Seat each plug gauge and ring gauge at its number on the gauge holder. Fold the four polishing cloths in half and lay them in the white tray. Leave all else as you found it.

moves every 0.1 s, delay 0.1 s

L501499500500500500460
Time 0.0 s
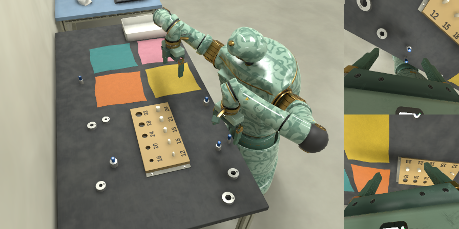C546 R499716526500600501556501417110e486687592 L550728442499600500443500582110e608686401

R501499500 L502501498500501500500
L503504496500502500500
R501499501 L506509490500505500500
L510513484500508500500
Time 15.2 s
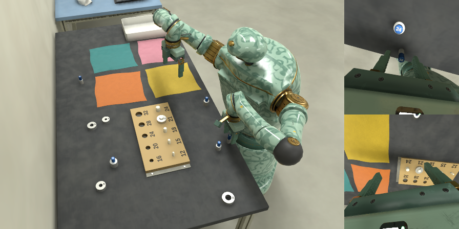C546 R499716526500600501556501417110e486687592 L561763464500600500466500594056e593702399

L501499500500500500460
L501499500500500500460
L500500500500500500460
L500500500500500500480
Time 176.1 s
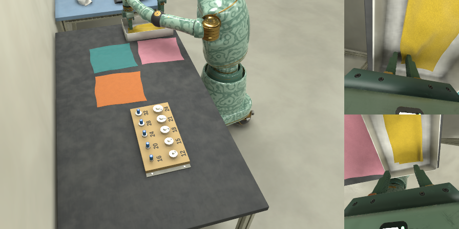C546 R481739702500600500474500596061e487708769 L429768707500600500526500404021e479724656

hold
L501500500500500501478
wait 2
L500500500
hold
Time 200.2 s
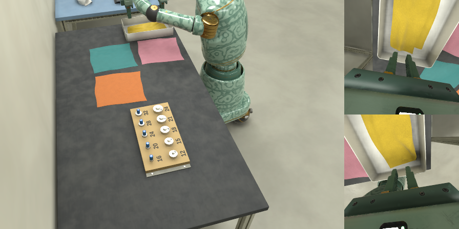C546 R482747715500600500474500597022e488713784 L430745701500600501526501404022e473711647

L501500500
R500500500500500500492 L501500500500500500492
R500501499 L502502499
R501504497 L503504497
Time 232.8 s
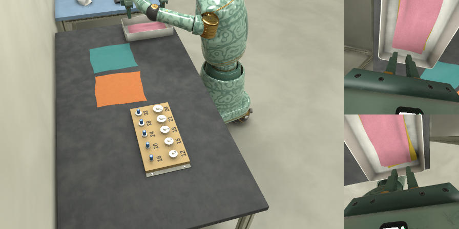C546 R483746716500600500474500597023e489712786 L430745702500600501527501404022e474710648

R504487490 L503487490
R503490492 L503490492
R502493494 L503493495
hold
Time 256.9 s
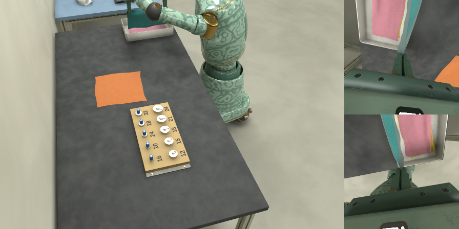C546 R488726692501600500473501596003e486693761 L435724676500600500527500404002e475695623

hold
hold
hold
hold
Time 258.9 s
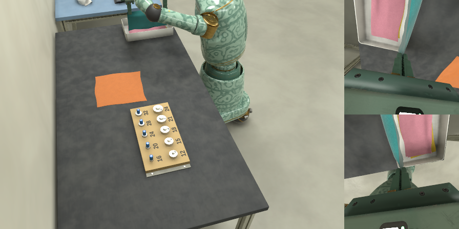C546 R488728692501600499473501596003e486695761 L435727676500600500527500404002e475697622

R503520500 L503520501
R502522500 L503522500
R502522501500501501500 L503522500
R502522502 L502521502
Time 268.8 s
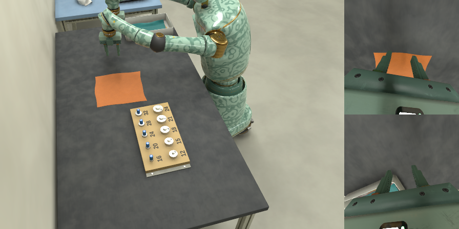C546 R416747647500600500400500495051e470700701 L419745591499600500600501505049e482706567

B502563538
B502557535
B502550530
B502540525
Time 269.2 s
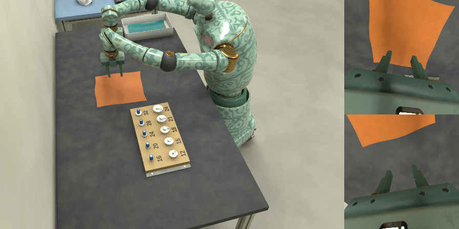C546 R420747603500600500401500484051e467700661 L428745547499600500599501516049e494706529

B501529518
B501518511
hold
hold
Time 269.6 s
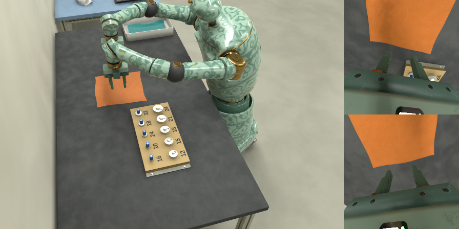C546 R423747584500600500402500480051e468700641 L433745529499600500598501520049e501706510

hold
hold
hold
hold
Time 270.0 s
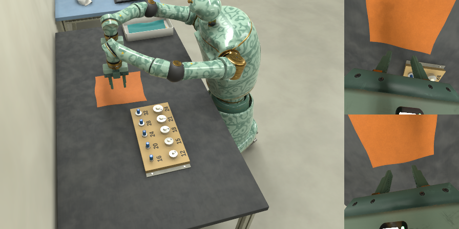C546 R422747585500600500402500480051e467700641 L433745530499600500598501520049e501706510

hold
R501501500 L501501500
R501504500 L501505500
R501510501 L501510501
R501515501 L501514501
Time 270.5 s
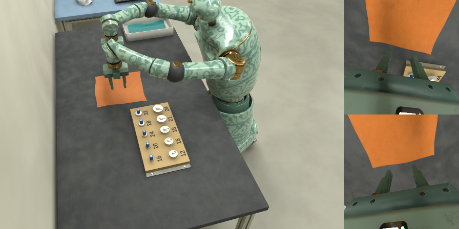C546 R422748585500600500402500480051e467701641 L433746530499600500598501520049e501707510

R501519501 L502518501
R501521501 L502521501
R501522501 L502522501
R501522501 L502522502
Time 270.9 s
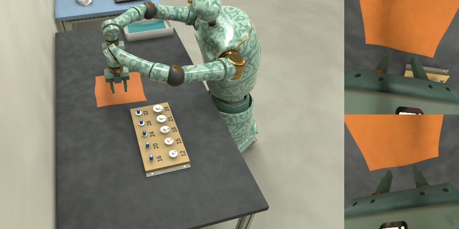C546 R423756585500600500402500480051e466705643 L433754530499600500598501520049e501711508

R501522501500499500500 L502522501500499500500
R501522501 L502522501
R501520501 L502520501
R501516501 L502516501
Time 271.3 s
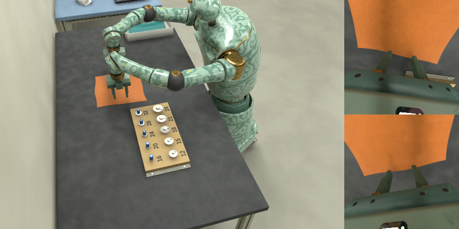C546 R423765585500600500402500479051e464710645 L434763531500600500598500521049e502716506

R501511501 L502511501
R501507500 L501507501
R501503500
hold
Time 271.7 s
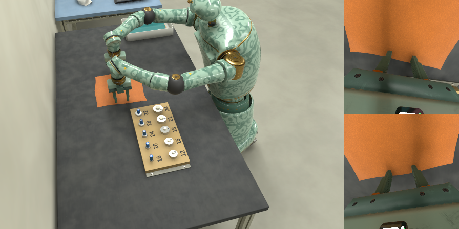C546 R423771586500600500402500479051e464713646 L434769531500600500598501521049e502720505

L501499500
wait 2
R501500500 L501500500
R501502500 L501502500
R501503500 L500502500
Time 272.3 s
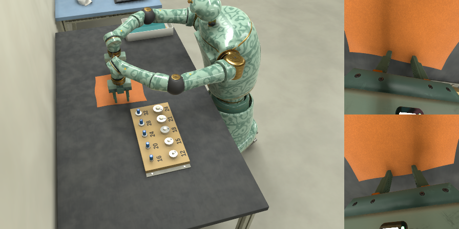C546 R423771585500600500402500479051e464714646 L434769531499600500598501521049e502720505

R500503500 L500502500
L500503500
R500503500
hold
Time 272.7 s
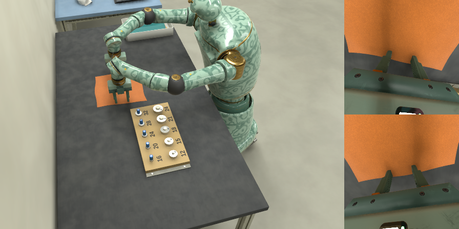C546 R423772585500600500402500479051e464714645 L434770531499600500598501521049e502720505

hold
L500502500
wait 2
R500503500500500499497 L500502500500500500497
R500503500500500499508
R501503501500500500497 L500502500500500500497
hold
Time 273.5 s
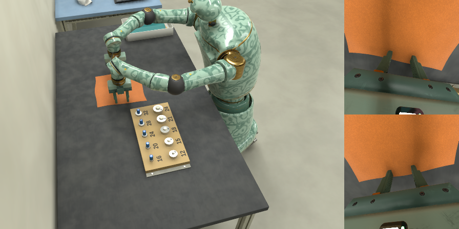C546 R423772585501600500402501479048e464714645 L434770531499600500598501521047e502720505

R500503500501500499497 L500502500500500500497
R500503500
R500503500500500500497 L500502500500500500497
hold
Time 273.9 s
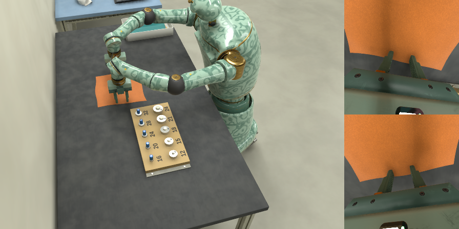C546 R423772585501600501402501479043e464714645 L434770531499600500598501521042e502720505

R501503501500500499497 L501503500500500500497
hold
R500503500500500500497 L500502500500500500497
hold
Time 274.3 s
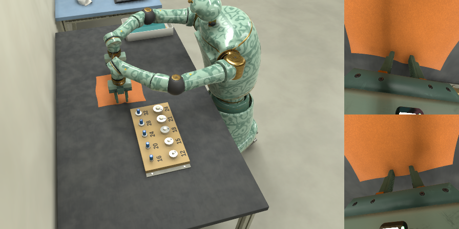C546 R423772585501600500402501479038e464714645 L434770531499600500598501521037e502720505

R501503500500500499497 L500502500500500500497
hold
R500503500500500500497 L500503500500500500497
hold
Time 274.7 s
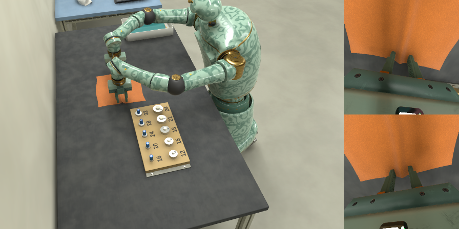C546 R423772585501600500402501479033e464714645 L434770531499600500598501521032e502720505

R501503501500500499497 L500502500500500500497
hold
R500503500501500500497 L500503500500500500497
hold
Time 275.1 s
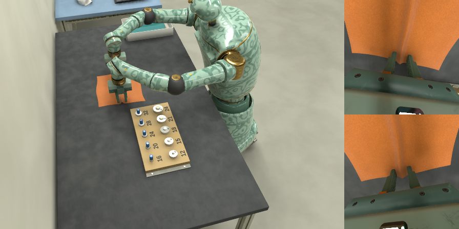C546 R423772585501600500402501479028e464714645 L434770531499600500598501521027e502720505

R501503500500500500497 L500502500500500500497
hold
R500503501500500499497 L500503500500500500497
hold
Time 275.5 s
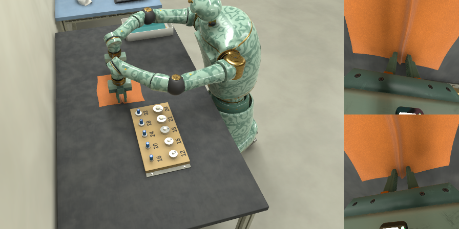C546 R423772585500600500402500479023e464714645 L434770531499600500598501521022e502720505

R500504500500500500497 L500502500500500500497
hold
R500503500500500499497 L500503500500500500497
hold
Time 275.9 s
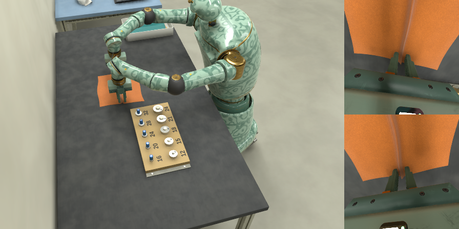C546 R423772585500600500402500479018e464714645 L434770531499600500598501521017e502720505

R500503500500500500497 L500502500500500500497
hold
R501504501500500500497 L500503500500500500497
hold
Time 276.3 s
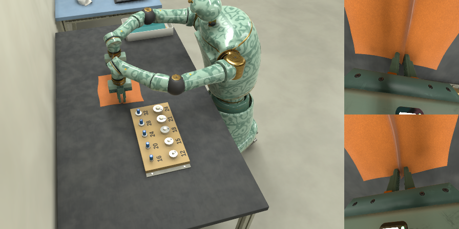C546 R423772585500600500402500479013e464714645 L434770531499600500598501521012e502720505

R500503500501500499497 L500502500500500499497
hold
R500503500500500500497 L500503500
L500503500500500500497
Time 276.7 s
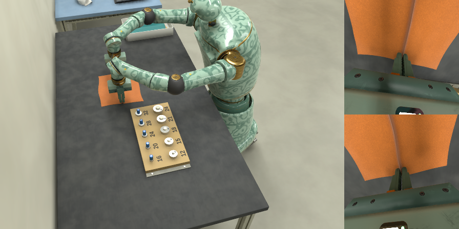C546 R423772585501600501402501479005e464714645 L434770531500600500598500521003e502720505

hold
L501502500
L501502500500500500508
R500504501500500499508
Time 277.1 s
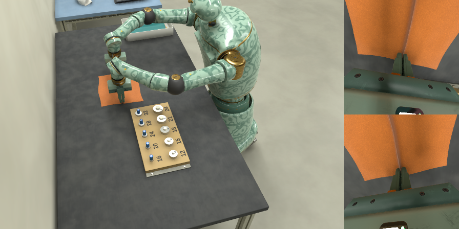C546 R423772585500600500402500479003e464714645 L434770531499600500598501521002e502720505

L500503500
R500503500
hold
hold
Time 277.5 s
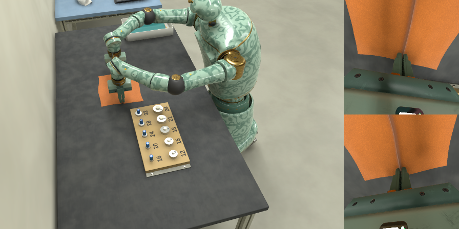C546 R423772585501600500402501479003e464714645 L434770531499600500598501521003e502721505

R500503500500500500500
L501502500
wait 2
L500503500
hold
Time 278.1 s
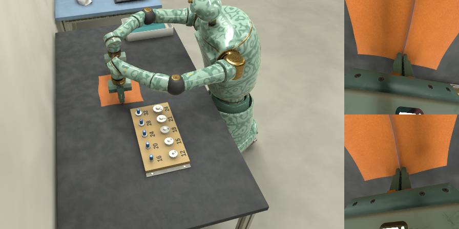C546 R423772585501600500402501479003e464714645 L434770531499600500598501521003e502720505

hold
hold
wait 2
R500504500500500500490 L501502500500500500490
R500503500
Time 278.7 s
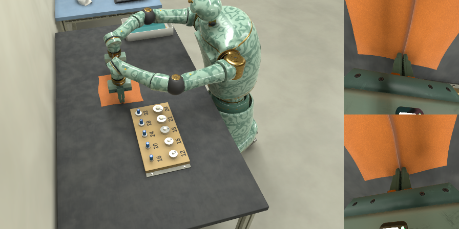C546 R423772585501600500402501479003e464714645 L434770531499600500598501521003e502721505

R500501500 L500500500
R500497500 L500496500
R500490500 L500489500
R501482500 L501481500
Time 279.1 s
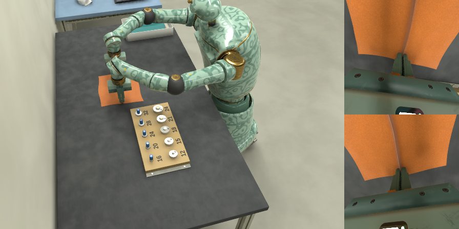C546 R423771585501600500402501479003e464714645 L434769531499600500598501521002e502720505

R502474500 L501474501
R501470500 L501470501
R501467499 L501467501
R503467499 L501467501
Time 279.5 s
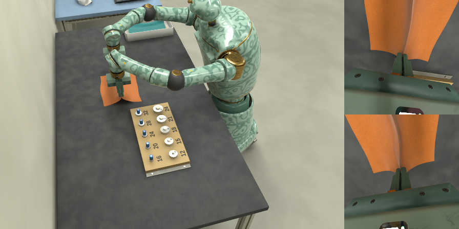C546 R423760585501600500402501479003e465708645 L434758531499600500598501521002e502715506

R509470500500503500500 L503469501500503500500
R514473502500506500500 L504473500500506500500
R520477503500509499500 L503478500500509500500
R525480503500511499500 L502481500500511500500
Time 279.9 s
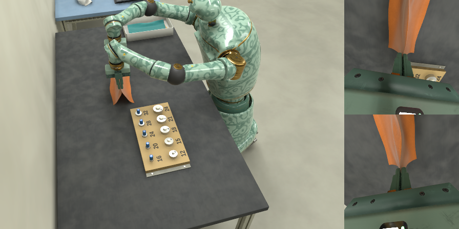C546 R427748585500600500401500484003e466701645 L435746531499600500599501516002e502708507

R528484503501513500500 L503483501500513500500
R529484502501513500500 L505484501500513500500
R529484501500513499500 L505484501500513500500
R529484501500513499500 L505485502500513500500
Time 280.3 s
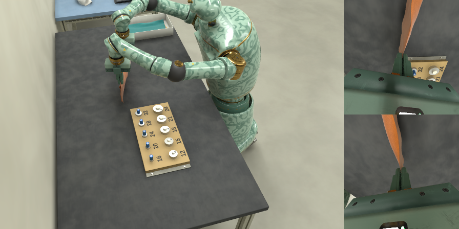C546 R438741586500600501400500503003e467696651 L436739531499600500600501498002e503705508

R530485501500513499500 L505485504500513500500
R530486501500513500500 L506485504500513500500
R530487500500513500500 L507487504500513500500
R530489499500513500500 L506489504500513500500
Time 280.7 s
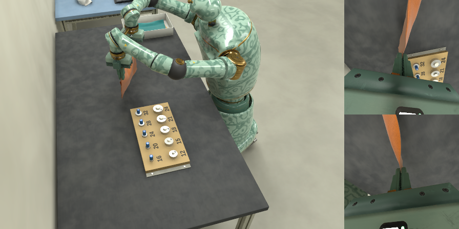C546 R450735586500600500402500521003e468692655 L438733533499600500598501479002e503702509

R529491498500513499500 L505491504500512500500
R528492498500513499500e499501500 L505492506500513500500
R528493498500513499500 L505493507500514500500
R528494497500513500500 L506494507500514500500
